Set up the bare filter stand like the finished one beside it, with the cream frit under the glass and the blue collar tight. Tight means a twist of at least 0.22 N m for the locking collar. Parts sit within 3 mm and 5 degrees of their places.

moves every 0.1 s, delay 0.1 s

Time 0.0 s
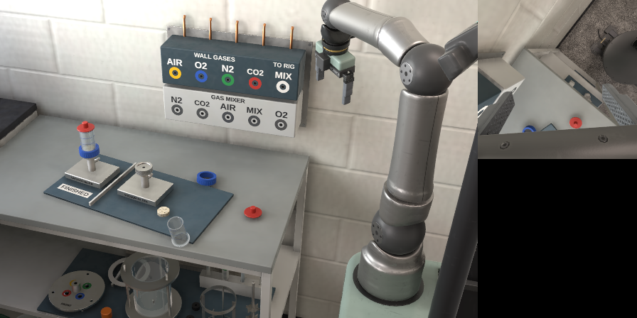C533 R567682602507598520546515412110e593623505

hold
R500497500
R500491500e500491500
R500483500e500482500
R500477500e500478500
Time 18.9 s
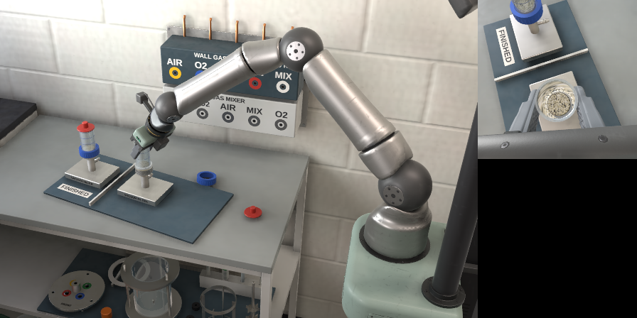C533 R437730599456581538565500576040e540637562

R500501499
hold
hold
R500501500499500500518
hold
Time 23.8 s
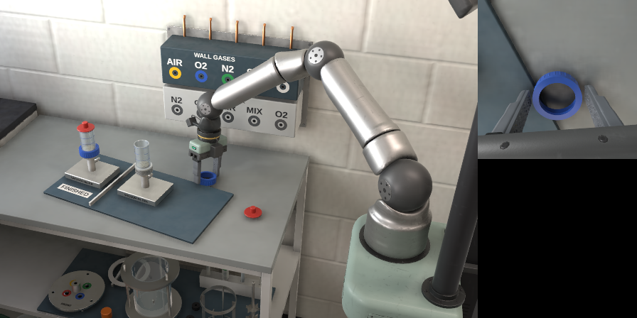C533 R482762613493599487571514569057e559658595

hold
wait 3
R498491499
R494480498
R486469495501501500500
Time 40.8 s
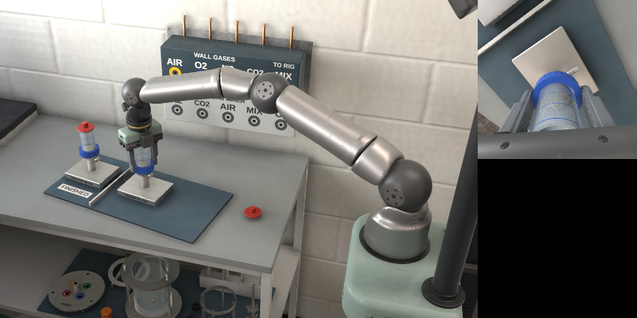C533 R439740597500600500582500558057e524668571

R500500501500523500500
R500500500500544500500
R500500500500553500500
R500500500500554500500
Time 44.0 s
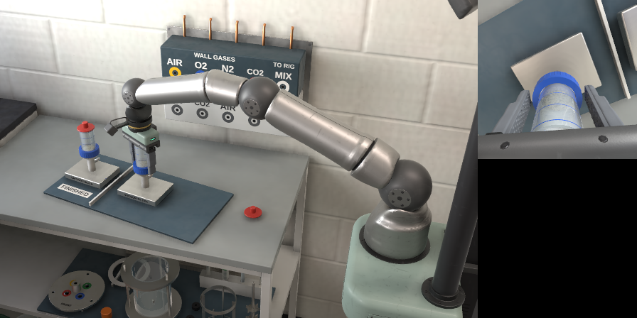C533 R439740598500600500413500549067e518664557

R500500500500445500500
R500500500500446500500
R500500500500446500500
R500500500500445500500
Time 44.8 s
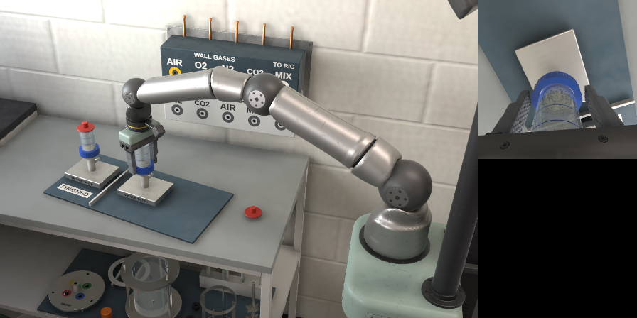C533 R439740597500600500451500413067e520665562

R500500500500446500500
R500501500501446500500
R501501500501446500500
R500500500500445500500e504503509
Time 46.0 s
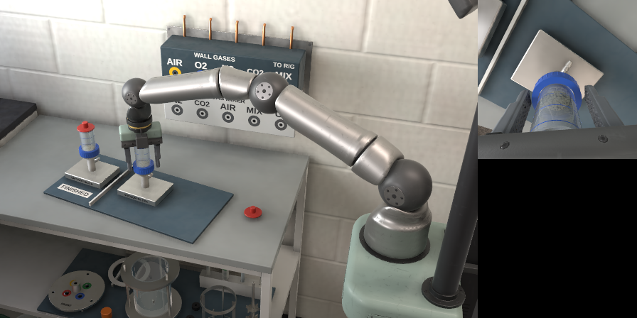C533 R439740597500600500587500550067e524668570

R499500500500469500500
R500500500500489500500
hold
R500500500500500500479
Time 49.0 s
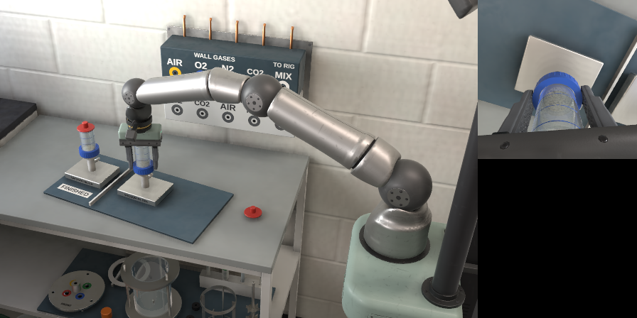C533 R439741597500600500404500529057e518664558

R500500500500525500500
R500500500500519499500
R500500500500518499500
R500500501500518500500
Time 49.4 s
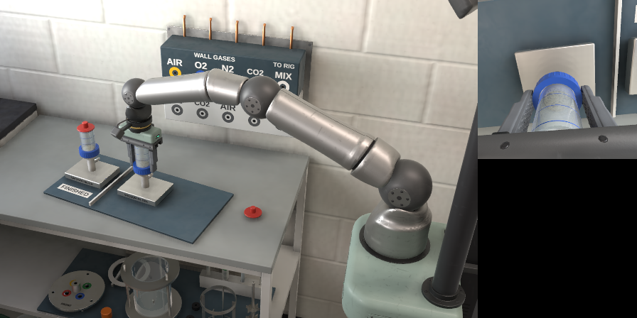C533 R439741597500600500415500553057e518664557

R500500500500518500500
R500500500500518500500
R500500500500518500500
R499500500500514500500
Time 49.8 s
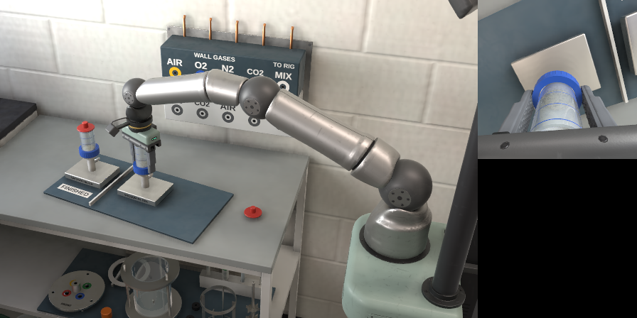C533 R439741598500600500431500572057e517664556

R499500499500510500500
R500500500500497500500
hold
hold
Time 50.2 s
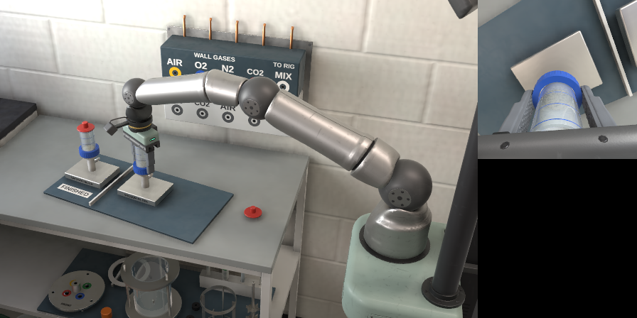C533 R439741598500600500434500575057e517664556

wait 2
R500500500500503500500
R500500500500508500500
R500500500500511500500
R500500500500511500500
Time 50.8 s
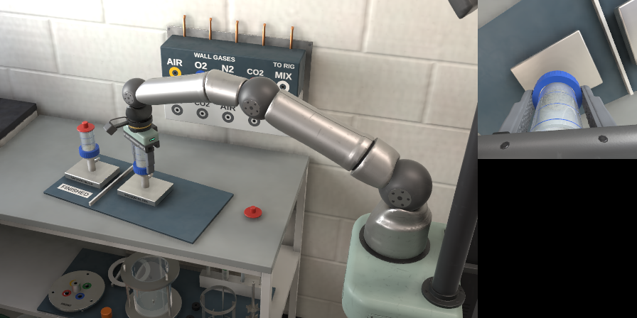C533 R439741598500600500439500579057e517664556

R500500500500508500500
hold
hold
R500500500500503500518
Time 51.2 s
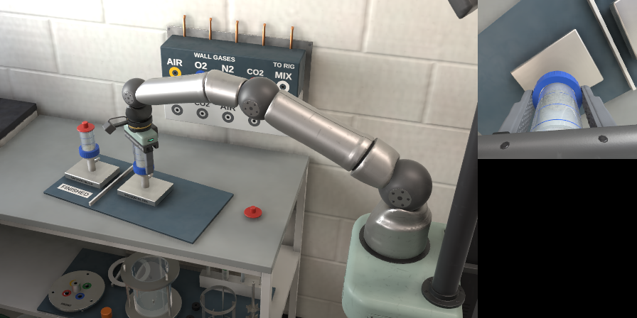C533 R439741598500600500442500582057e517664556

hold
hold
hold
hold
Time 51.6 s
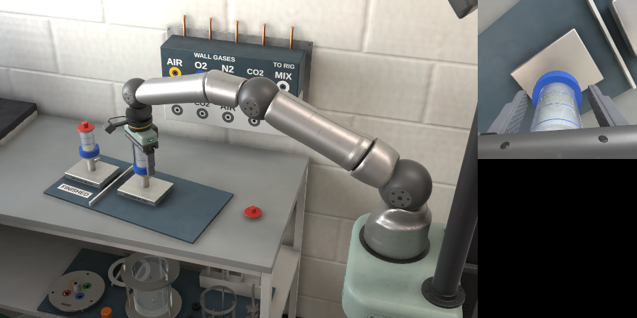C533 R439741598500600500444500583075e517664556

hold
R500491500500502500500
R500479500500505500500
R500465500500508500500
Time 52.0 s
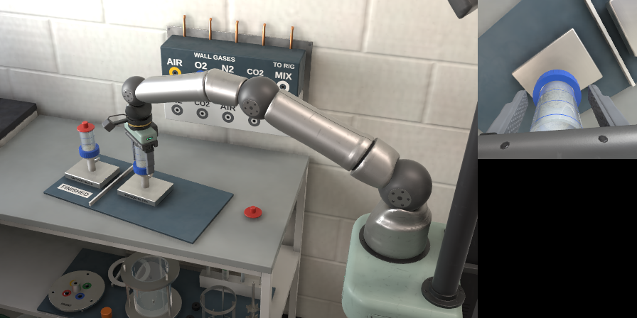C533 R439736598500600500447500585075e517663555

R500456500500510500500
R501451500500513500500
R503451499500516500496
R512467496499517502500
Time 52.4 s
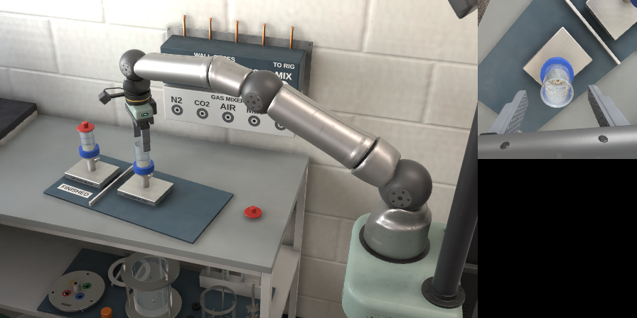C533 R439715598499600500465500594071e519658554

R522483493499518504500
R529493491499519506495
R533506490499520507500
R538517489499520507495
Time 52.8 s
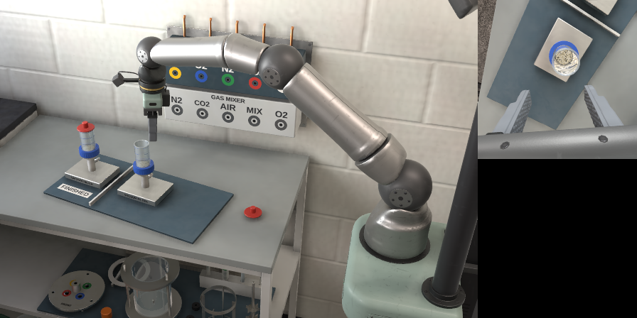C533 R451712594491600500494500600066e532636547

R542522487500518508500
R543523487500515508495
R544523488501512508500
R544523488501508508495
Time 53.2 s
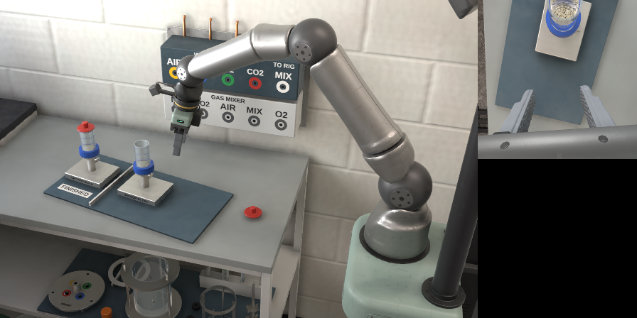C533 R469722588478597504518500598056e547621539

R544523487501503508500
R543523487501500508496
R543523487501498508500
R542521487502496507495
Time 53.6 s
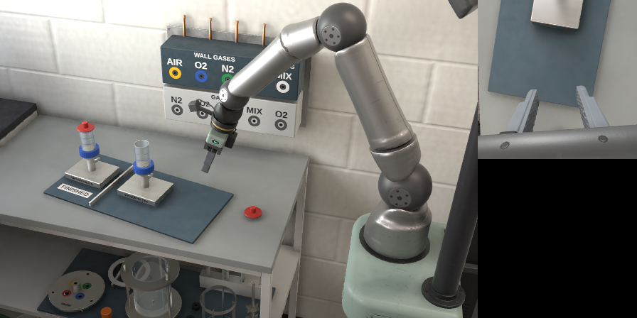C533 R489732582465594506520501598047e560613540

R535518489501496506500
R526514491500497505500
R523513493500497505500e522500521
R521511494500497504495e522501523
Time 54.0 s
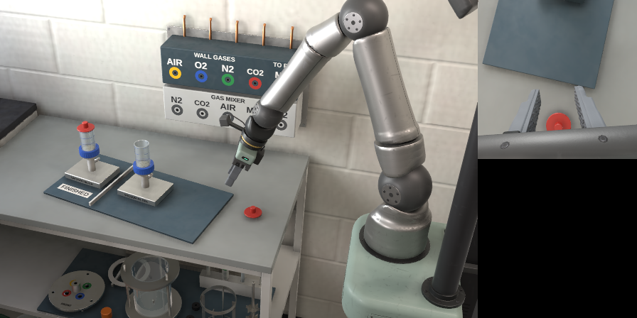C533 R503739577456590506514500599037e572612547

R516509496500498503500e520503522
R511508497e519505524
R510508496500499501500
R510507497500499502500e533514540
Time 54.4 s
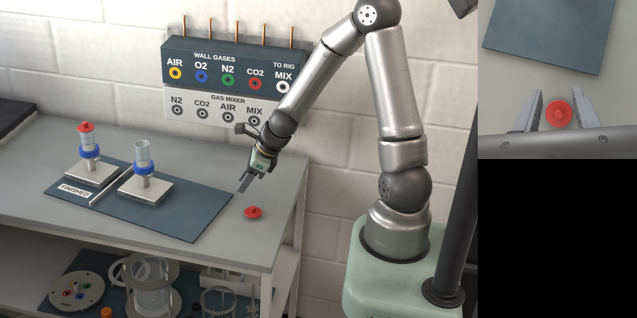C533 R508743576454589506512500599037e581614559

R510506497e536518542
R509504498500499502500e534519536
R508504497500499503500e528517528
R509506497500500503500
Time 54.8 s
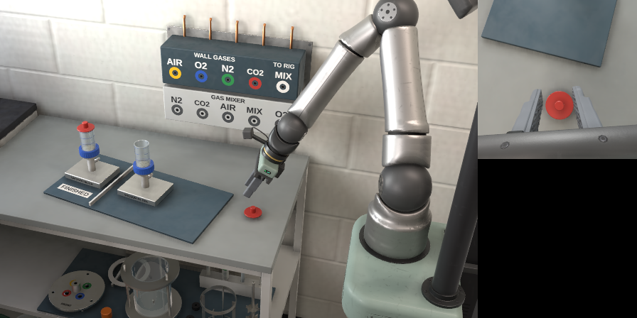C533 R512745575451587505512500599037e596622574

R509511497500499502500
R509514497500499502500
R505509499
hold
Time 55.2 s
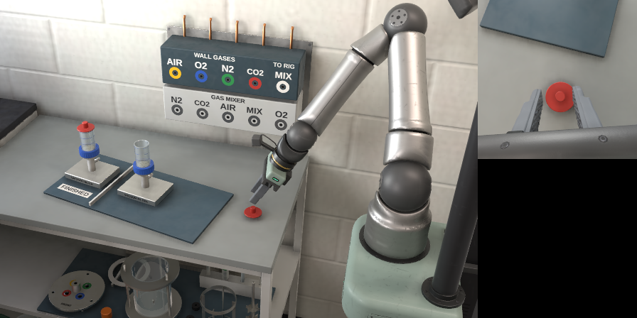C533 R516749574449586505511501599037e604631585

hold
R498506501
R496512502500499500496
R495518501
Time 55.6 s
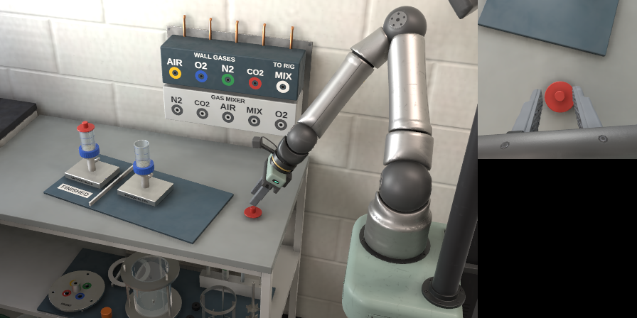C533 R514753574449586505510500600033e603634588

R497521501500500500495
R498518501
R499512500
R500506500
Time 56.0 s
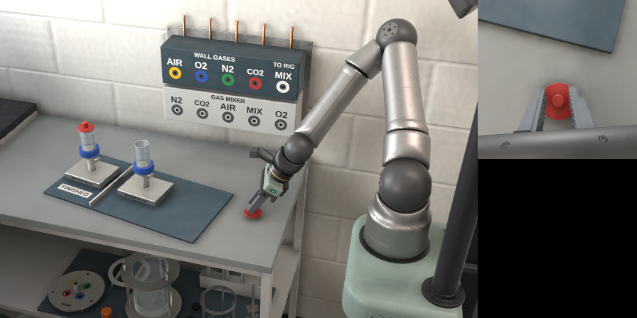C533 R513760574449586505510501599028e602645596

hold
hold
R500500499500500500496
hold
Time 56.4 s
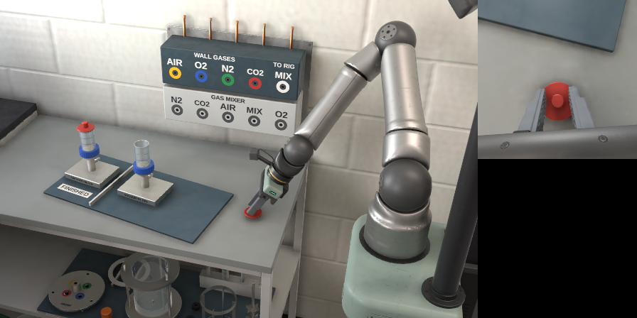C533 R514760575449586505510500599023e602645597

hold
R500500500500500500476
hold
hold
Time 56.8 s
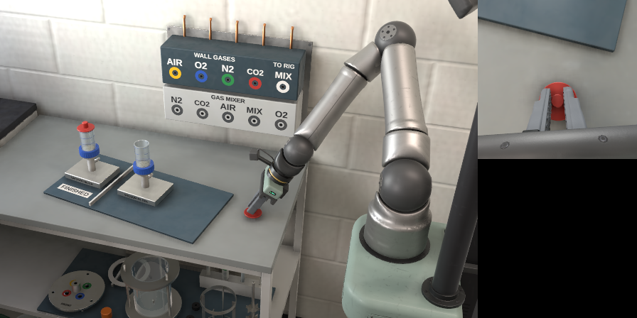C533 R514760574449586505510501599015e602645597

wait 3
R497491501
R492482503
R482476505500499500500
R474473508
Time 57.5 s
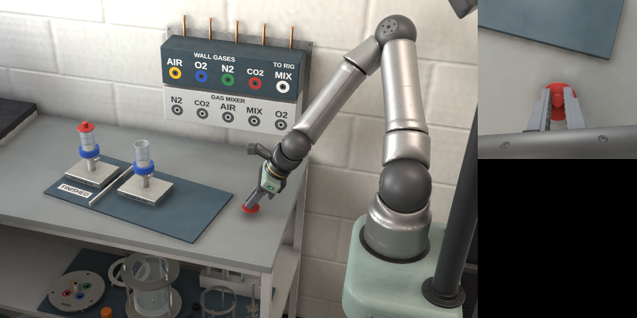C533 R509753576449586504510501600015e598636590

R477477507500499500500
R484485504
R487490504500499500500
R487491504e479484476
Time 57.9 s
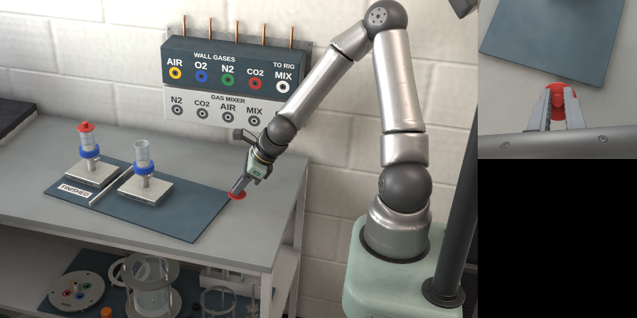C533 R500745578448586503508501600015e587624577

R488492503501499499500
R487491504
R482486505500499501500
R478483506
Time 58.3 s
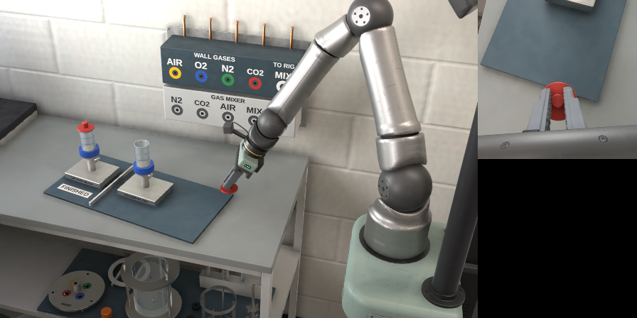C533 R494741580448586503507500600015e574617560

R478484507500499500500
R473483508
R466479510501499500500
R460476512501498500500
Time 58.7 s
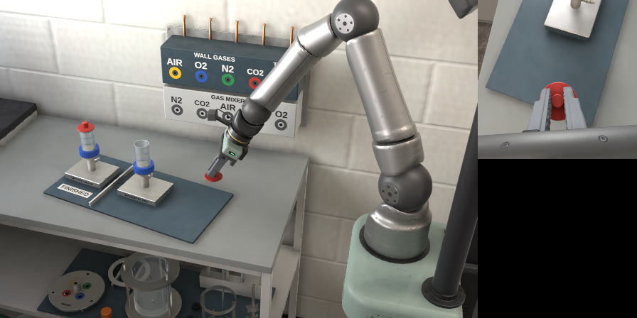C533 R482733584448585502505500600015e564615550

R458475512500498500500
R458476512500498500500
R458476512500498500500
R457477512500498500500
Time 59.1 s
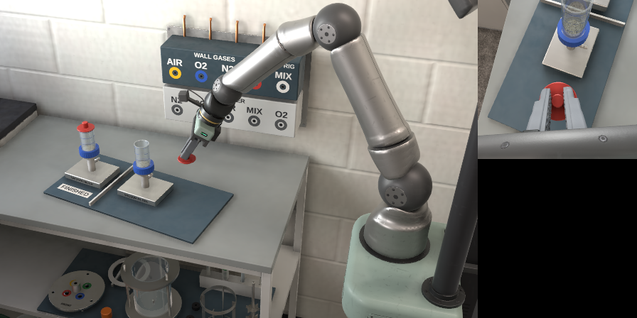C533 R461720590449586500501500600015e553619546

R456478513500498500500
R457480513500498501500
R457483512500498501500
R462489510501498501500
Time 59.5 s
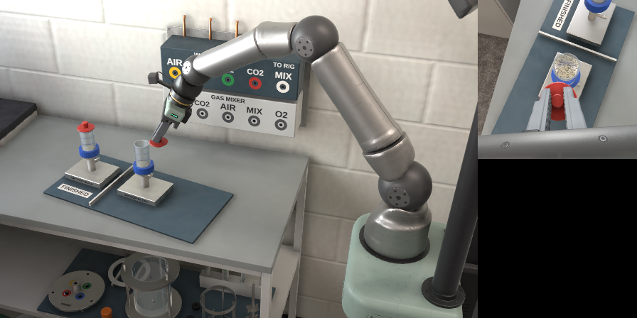C533 R442712596449586498497500600015e542627548

R474499507
R486504504
R494503502
hold
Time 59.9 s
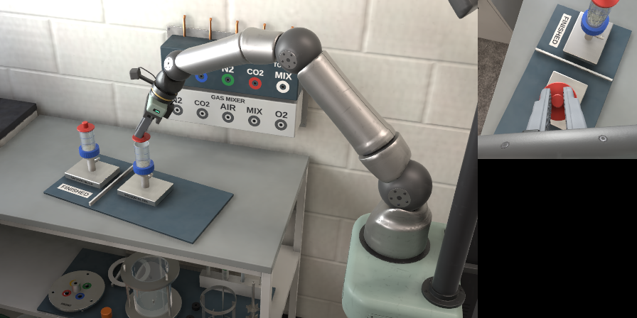C533 R436713597448586499497500600015e537632549

hold
R501500500499499500500
hold
R500500500500500500500
R500502500
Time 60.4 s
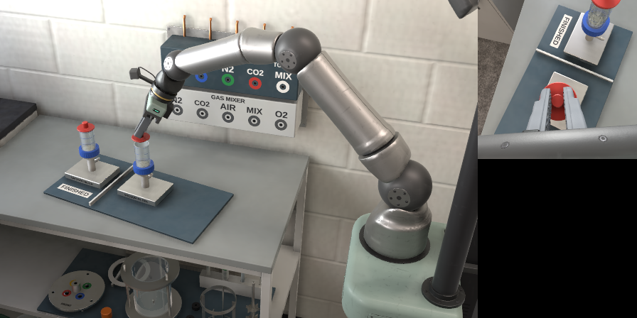C533 R437713597448586498496500600015e537632550

R500506500
R500508501
R500508500
R500507500
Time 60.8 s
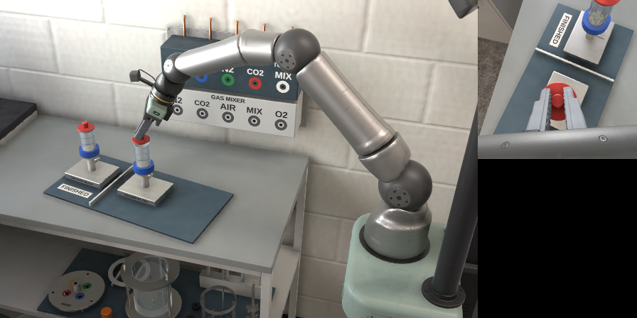C533 R437716597448586498496500600015e536633550

R500507500
R500505500
hold
hold
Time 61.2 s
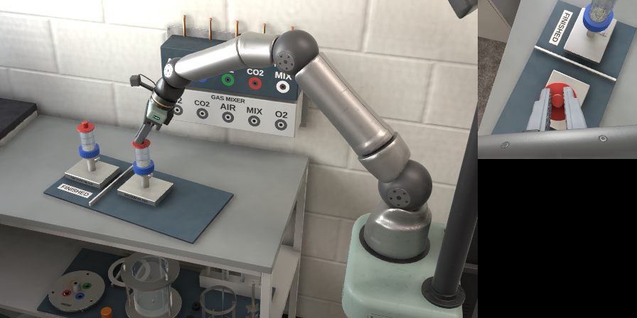C533 R437718597448586498496500600015e536634551

R500501500500500500518
hold
hold
hold
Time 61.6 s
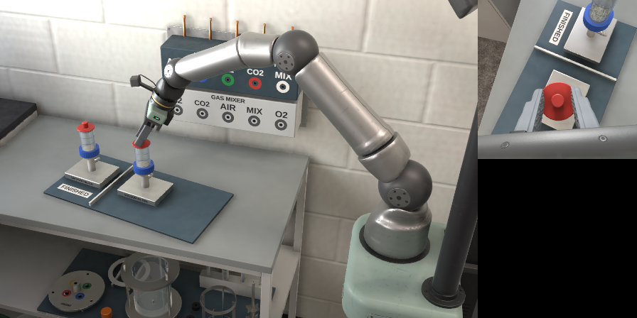C533 R437718597448586498496500600033e536634551

R501496501
R503489501
R507480501
R513471500
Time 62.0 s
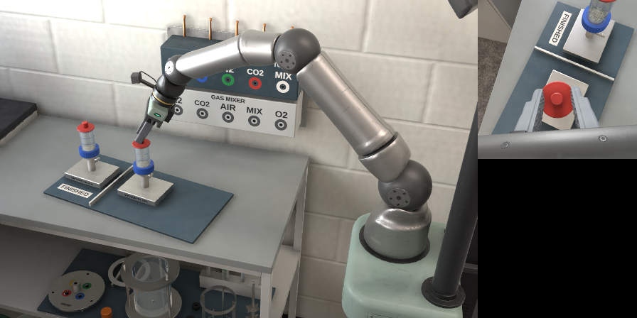C533 R438713598448586498496500600033e538631550

R520466500
R526467501
R526473502
R520482501
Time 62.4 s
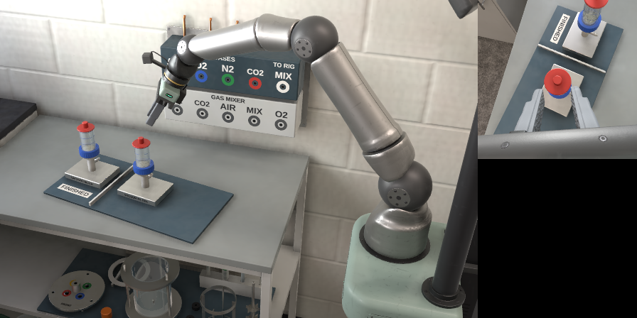C533 R449699598448585498497500600033e547623546

R512490500
R505496500
hold
hold
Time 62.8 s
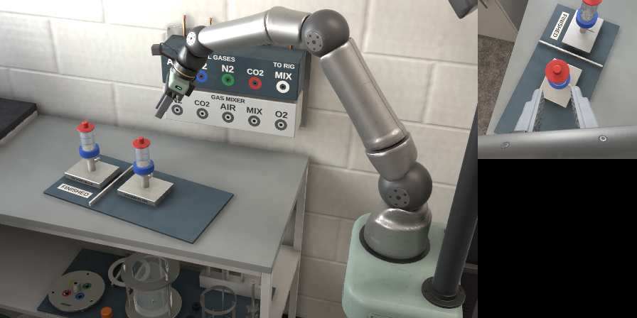C533 R452697598448586498496500600033e550621545

hold
hold
hold
hold
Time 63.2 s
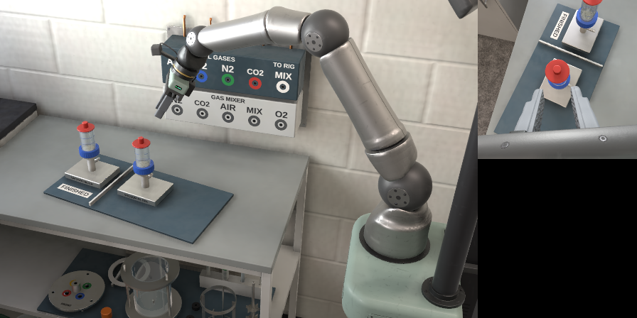C533 R452697598448586498496500600033e550621545

hold
hold
hold
hold
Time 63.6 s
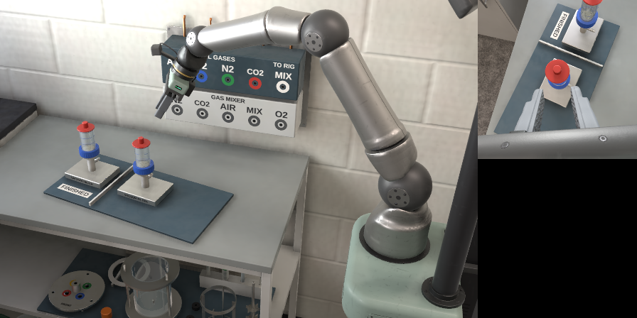C533 R452697598448586498496500600033e550621545

done
